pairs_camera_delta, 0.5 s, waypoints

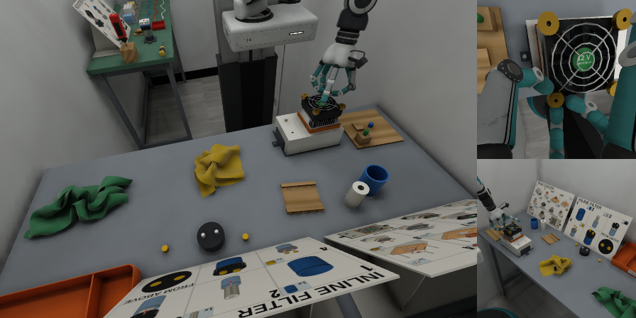R 291 -213 720, -11 81 57, -71 -46 52, 24, tips 0 -19 132, 112 -37 129, 11 16 133, -12 16 132, -112 -36 130. Base. Camera 578, -6 -64 -76

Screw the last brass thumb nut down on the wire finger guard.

position x=+0 y=+0 z=-1 rotation rx=+1.6 ry=-11.7 rz=-8.4 grip=-22 thumb thumb_x=+0 thumb_y=+4 thumb_z=-1 index index_x=+0 index_y=+0 index_z=+0 middle middle_x=-2 middle_y=-3 middle_z=-1 ring ring_x=+3 ring_y=-3 ring_z=+0 little little_x=+0 little_y=+0 little_z=+0 | base forward=+0 left=+0 turn_left=+0.0
